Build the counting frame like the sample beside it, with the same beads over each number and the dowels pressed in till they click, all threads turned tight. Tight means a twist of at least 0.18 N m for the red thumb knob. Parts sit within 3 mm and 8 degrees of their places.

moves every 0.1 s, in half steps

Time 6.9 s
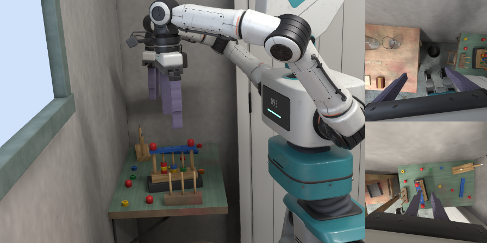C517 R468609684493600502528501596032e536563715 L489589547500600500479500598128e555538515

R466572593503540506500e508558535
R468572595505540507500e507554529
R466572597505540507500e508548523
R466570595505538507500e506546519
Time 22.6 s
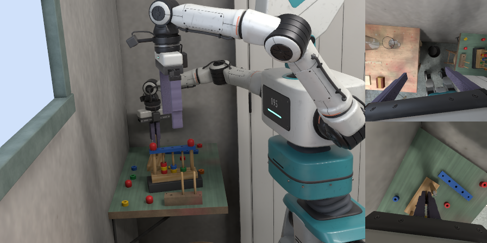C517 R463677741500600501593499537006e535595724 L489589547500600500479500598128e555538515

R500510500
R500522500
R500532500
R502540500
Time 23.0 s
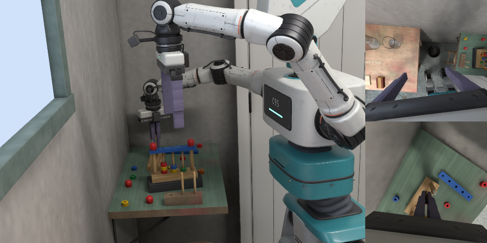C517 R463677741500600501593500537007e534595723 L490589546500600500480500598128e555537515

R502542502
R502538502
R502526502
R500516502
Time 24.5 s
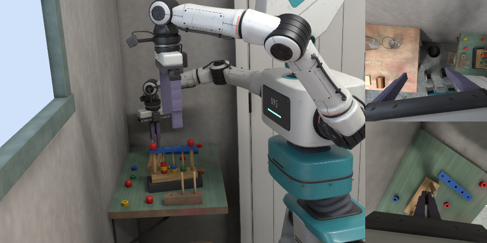C517 R463677741501600501593499537006e535595724 L489589547500600500480500598128e555537515

hold
hold
R500498500
R502480500
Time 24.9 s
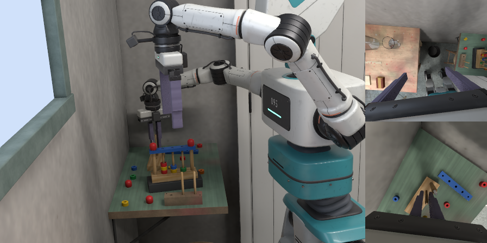C517 R463676741501600501593499537017e535595724 L489589547500600500480500598128e555537515

R502460500
R500446500
R500440500498500500500
R500446500
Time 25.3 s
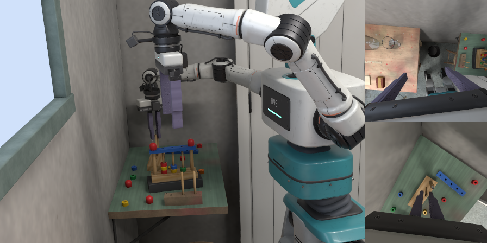C517 R463664741500600500593500537017e536593725 L489589547500600500480500598128e555537515

R500462500500500500500
R500480500
hold
hold
hold
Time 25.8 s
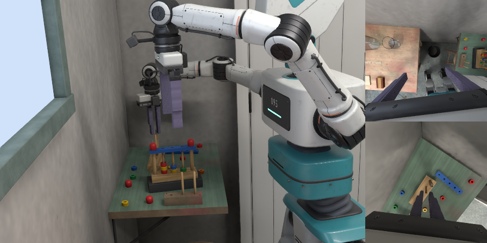C517 R463660741500600500593500537017e537592725 L489589547500600500480500598128e555537515

hold
R500500500500500500482
hold
hold
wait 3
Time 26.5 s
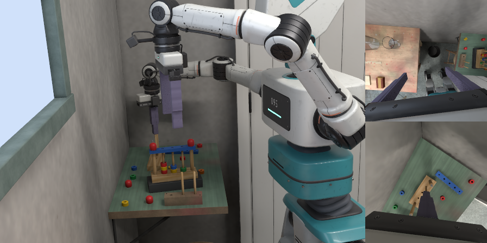C517 R463660741500600500593500537000e537592725 L489589547500600500480500598128e555537515

hold
R500506500
R500512500
R500512500
R500510500
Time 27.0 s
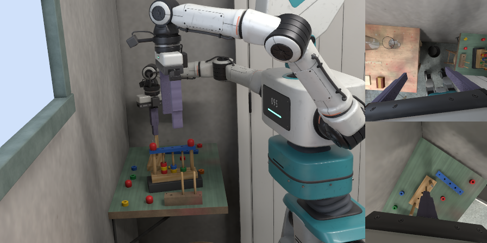C517 R463661741500600500593500537000e537592725 L489589547500600500480500598128e555537515

R500516500
R500524500
R502530502
R504536504
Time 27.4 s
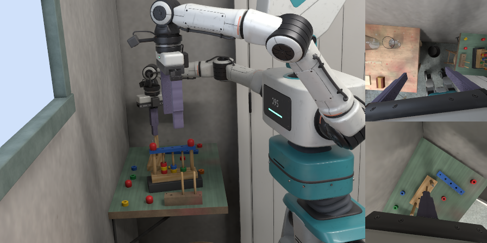C517 R463661740499600500593501537000e536592725 L489589546500600500480500598128e555537515

R504538504
R505536507
R505528507
R505518507
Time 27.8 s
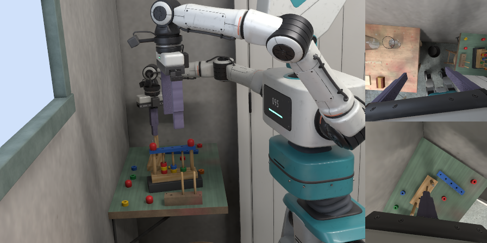C517 R463661740499600500593501537000e536592725 L489589546500600500480500598128e555537515

R505512507
R503504506
R504504504
hold
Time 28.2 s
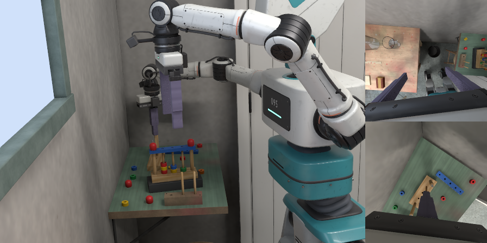C517 R463661740500600500593500537000e537592725 L489589547500600500480500598128e555538515

hold
R502496502
R502488502
R500490500
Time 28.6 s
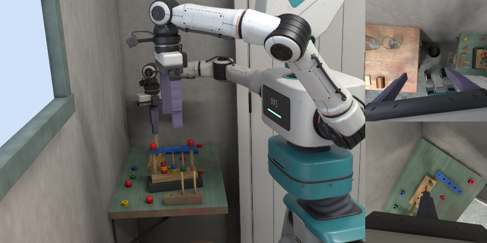C517 R463659741500600500593500537000e537592725 L489589547500600500480500598128e555538515

hold
hold
hold
R501476490500496500524e504488500
R504454476500490500500
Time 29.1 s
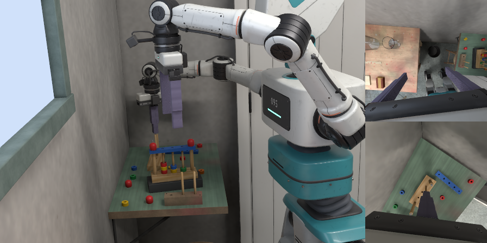C517 R463657740500600500592500538000e537591725 L489589547500600500480500598128e555537515

R514450447500484500500
R523458418500478500500
R527470398500472500500
R530482386500466500500
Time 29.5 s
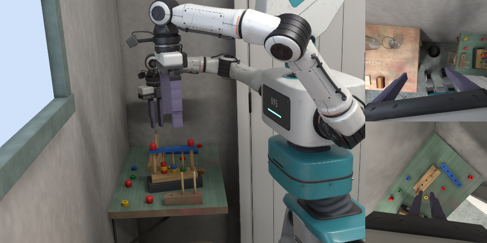C517 R467648723499600501585500553024e542591727 L489589547500600500480500598128e555537515

R531486381498462498500
R531488381498462498500
R531488381498460498500e489486493
R531488381498456498500e479480488
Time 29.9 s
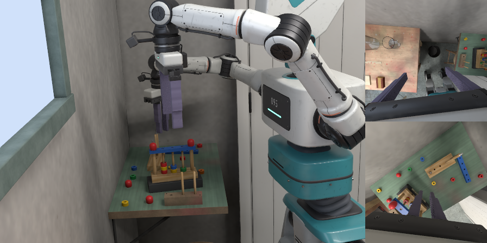C517 R474645697499600501565500576024e542590727 L489589547500600500479500598128e555538515

R531488379498456500500e472480483
R531490379498456498500e466474478
R531488381498456498500
R531488381498458500500
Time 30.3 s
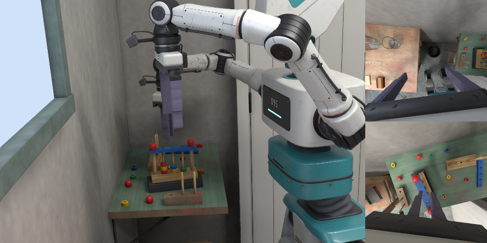C517 R481642671499600501536499593024e534584722 L489589547500600500480500598128e555538516

R531488381498462500500
R531492379496464498500
R529506380498466498500e442468440
R526526390498470500500e446474438
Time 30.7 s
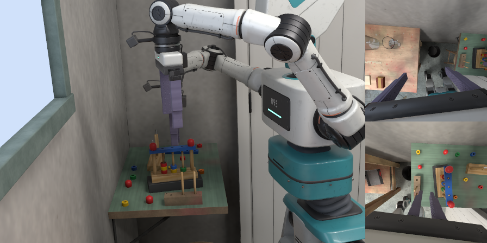C517 R488641644500600501509499600024e522577711 L489589547500600500480500598128e555538516

R520554424498478500500e459498453
R510576459498486498500e472520477
R504572484496492498500e486524495
R500552496
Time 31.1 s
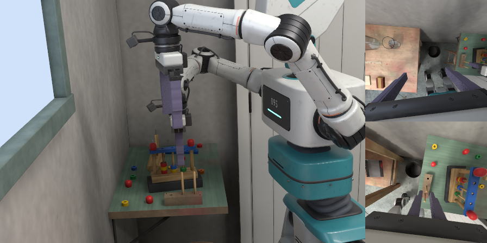C517 R490654633500600500496500600024e515579703 L489589547500600500480500598128e555538516

R500526500
R500508500
hold
hold
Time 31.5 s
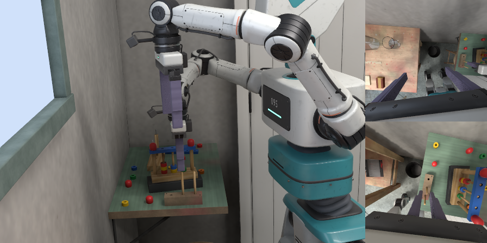C517 R490658633500600500496500600024e515580704 L489589547500600500480500598128e555538515

R502514504
R501530506
R502546504
R500556500
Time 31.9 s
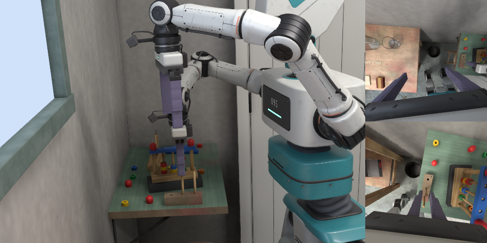C517 R491664634501600500496500600024e514583704 L489589547500600500480500598128e555538515

R500556500
R500550500
R500538500
R500526500
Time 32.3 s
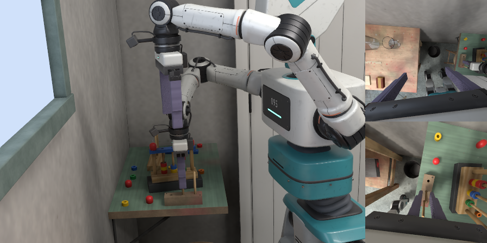C517 R491675634501600500496500600024e513588703 L489589547500600500480500598128e555538515

R500514500
hold
hold
hold
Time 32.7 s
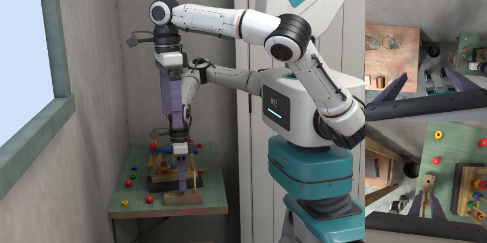C517 R491677634500600500496500600024e512589703 L489589547500600500480500598128e555538515

R500498500502500502476
hold
R500500500500500500500
hold
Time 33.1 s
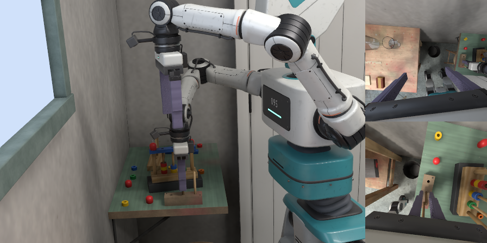C517 R491677634500600500496500600009e512588703 L489589547500600500480500598128e555538515

hold
hold
R500490500
R500470500
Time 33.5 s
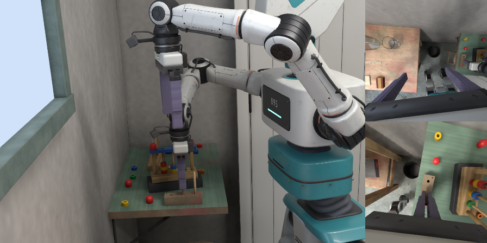C517 R491675634500600500496500600006e512588703 L489589547500600500480500598128e555538515

R500446500e508472503
R500424500
R500406500
R500392500
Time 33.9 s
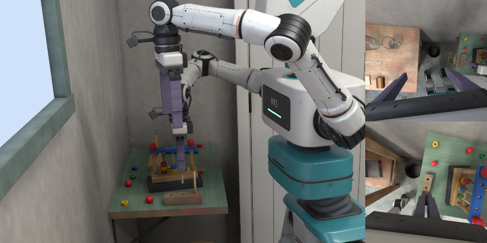C517 R491657634499600500496500600006e515581705 L489589547500600500480500598128e555537515

R500384500e514454499
R500384500e513452493
R497388510500504498500e516460498
R491398529500512498500e521470508
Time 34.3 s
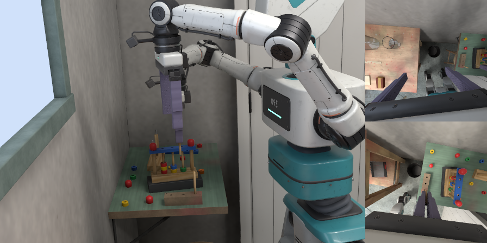C517 R490631636500600500499500600006e519572705 L489590546500600500479500598128e555538515

R484428561500518500500
R475470590502522500500
R469504609502528500500
R466520613500530500500
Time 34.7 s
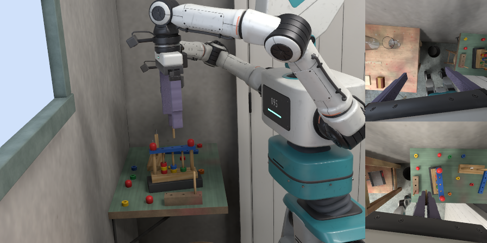C517 R484626656500600499518501598006e527574714 L489589547500600500480500598128e555537515

R466528611500532500500e544534545
R468530611502536500500
R469528609502538500500
R466528611502538500500
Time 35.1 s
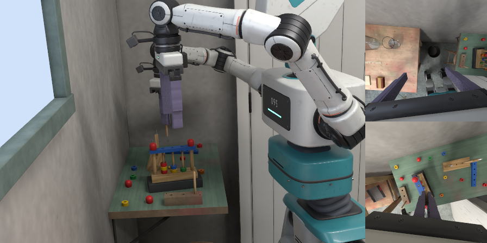C517 R477632681500600499544501590006e536583723 L489589547500600500480500598128e555537515

R466528611502536500500
R468528611502536500500
R466528611502536502500
R467528609502536502500
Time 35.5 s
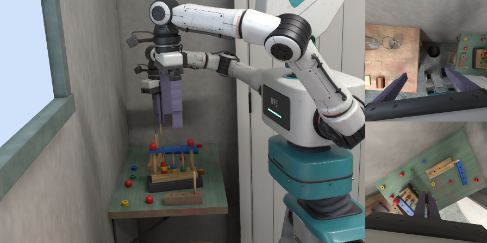C517 R470638706500600498567501574006e540588726 L489589547500600500480500598128e555537515

R467530607502534500500
R467538607504530500500e492498495
R470556595504526502500e492498495
R474576574502522502500e488508495
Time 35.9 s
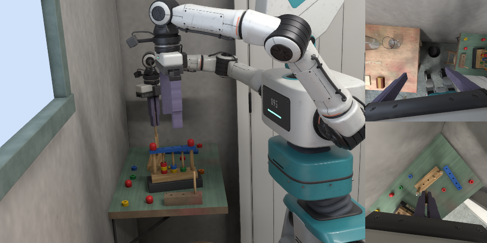C517 R464648727500600499582500558006e539588726 L489589547500600500479500598128e555538516

R483592547502516502500
R490594519502508502500
R496580504
R498560500
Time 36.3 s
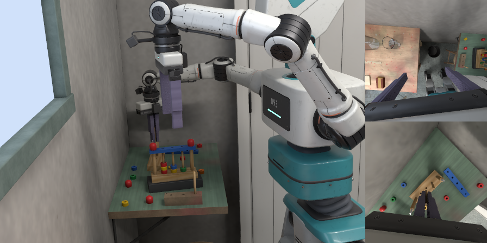C517 R463667732500600500585500553006e537592725 L489589547500600500480500598128e555538516

R498536500
R500514500
R500502498
hold
hold
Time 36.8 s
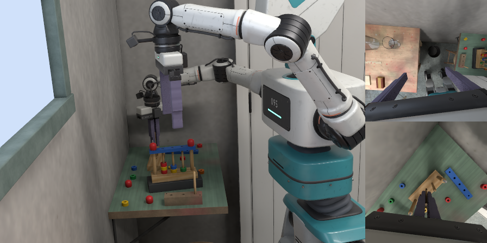C517 R463670732500600499585501553006e537593725 L489589547500600500480500598128e555538516

R498506502
R498512502
R500514502
R500514500
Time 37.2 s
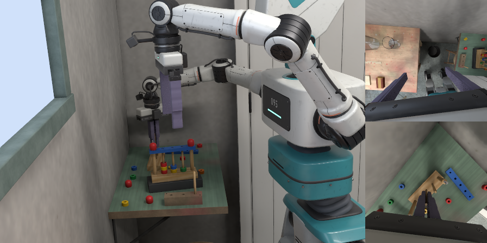C517 R462672732500600499585501553006e537594725 L489589547500600500480500598128e555538516

R500516500
R500518500
R500520500
R500526500500500498500
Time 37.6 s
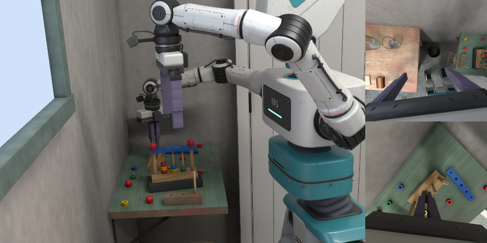C517 R463675732499600500585501553006e536594725 L489589546500600500480500598128e555538516

R498530500
R500534500
R500540500
R500544500
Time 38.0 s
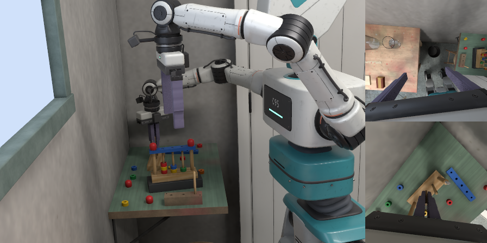C517 R462676732500600501585499553006e535594724 L490589546500600500480500598128e555538515

R500542500
R500534500
R500524502
R500514502
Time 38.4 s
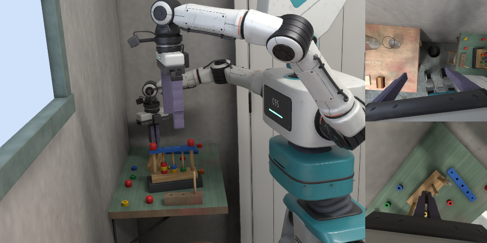C517 R462677732500600501585499553006e535595724 L489589546500600500479500598128e555538515

R500508500
R500502500
R500500500
hold
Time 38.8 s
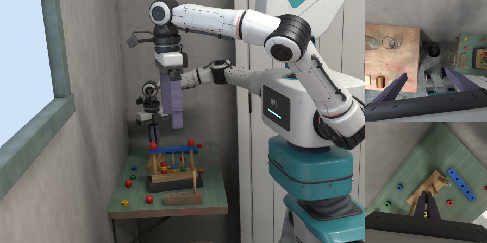C517 R462677732500600500585500553006e535595724 L489589547500600500479500598128e555538516

hold
hold
R498500500500500500517
hold
R500500500
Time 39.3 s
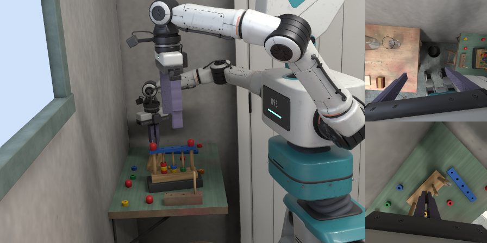C517 R462677732501600500585500553008e535595724 L489589547500600500480500598128e555538516

hold
hold
hold
R500496500
R500474500
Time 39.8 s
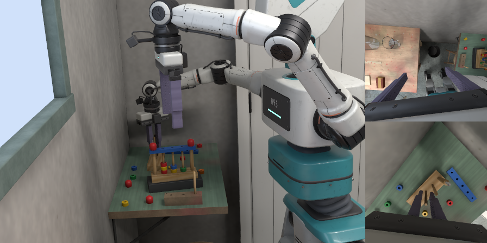C517 R462676732500600500585500553023e536595724 L489589547500600500480500598128e555538516

R500448500
R500422498
R500402498
R503390490500496500500e504468498
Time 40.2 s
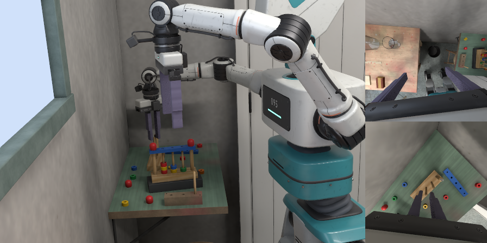C517 R462663732500600500585500553023e537592725 L489589547500600500480500598128e555538516

R510392477500490500500e506470501
R524418442500482500500
R538452409500476498500
R543478394500472498500
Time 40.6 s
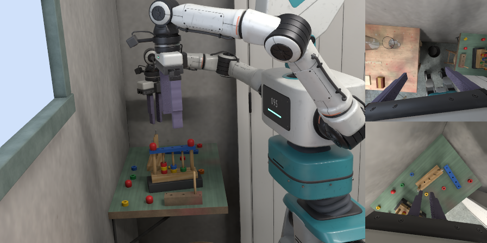C517 R467641720499600500577500563023e541588727 L489589547500600500480500598128e555538515

R546496388500468498500
R546506386498464498500
R546508384498464498500
R546508382498462498500
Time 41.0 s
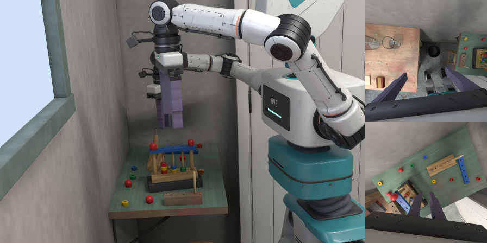C517 R477641695499600501558499581023e543590728 L489589547500600500480500598128e555538516

R548508382498460498500e483486490
R548508382496460498500e477478486
R546506384496462498500e468472479
R546506384498464498500
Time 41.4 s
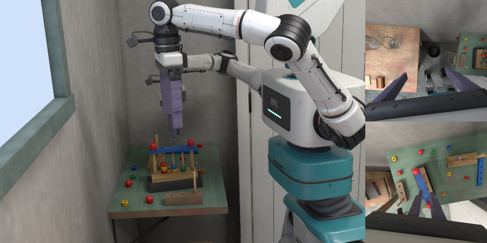C517 R487642670499600501532499595023e538585724 L489589547500600500480500598128e555538516

R548508382498464498500
R548516382496466498500
R546526388496470498500
R538544409498476500500e449482450
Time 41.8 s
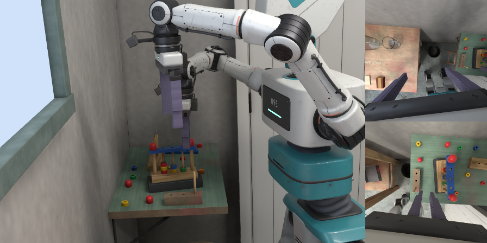C517 R497645645500600501507499600023e525579714 L489589547500600500480500598128e555538516

R527560432498482500500e458496459
R516562461496488498500e472510477
R508550485496494498500
R502528496
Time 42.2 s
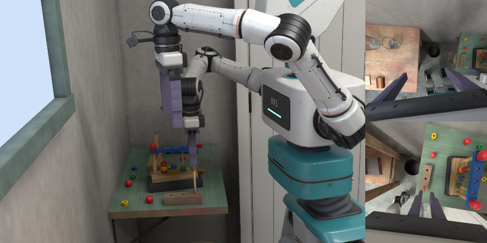C517 R501657636500600501497499600023e519579708 L489589547500600500480500598128e555537515

hold
R500502498
hold
R500500500
R500500500500498500500
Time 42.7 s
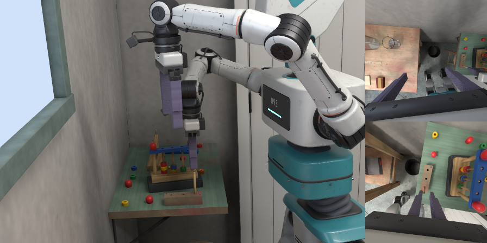C517 R501658636500600500497500600023e518580708 L489589547500600500480500598128e555537515

R500506496
R501520488
R499536488
R499552494
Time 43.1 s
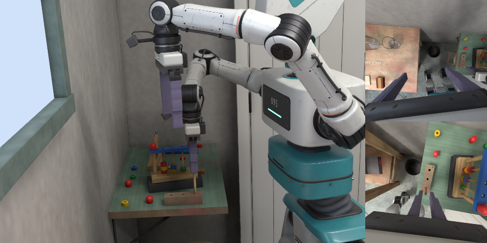C517 R501662634500600500496500600023e516581706 L489589547500600500480500598128e555537515

R500558498
R502554500
R500546500
R500534500
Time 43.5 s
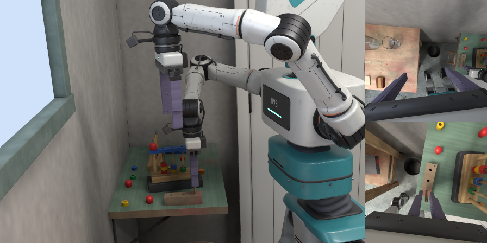C517 R501674634500600500496500600023e514587705 L489589547500600500480500598128e555537515

R500520500
hold
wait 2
R500500500500500500476
hold
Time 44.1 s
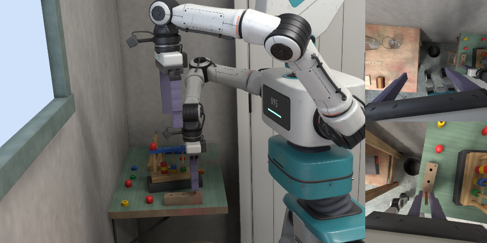C517 R501677634500600500496500600023e514588705 L489589547500600500480500598128e555537515

hold
hold
hold
hold
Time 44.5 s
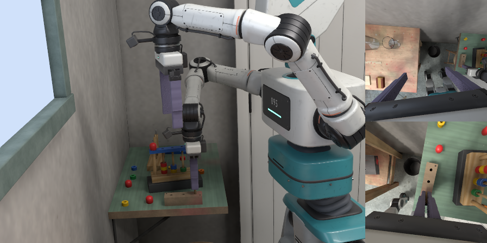C517 R501677634500600500496500600006e514588705 L489589547500600500480500598128e555537515

R500490500e502488500
R500470500
R500446500
R500426500
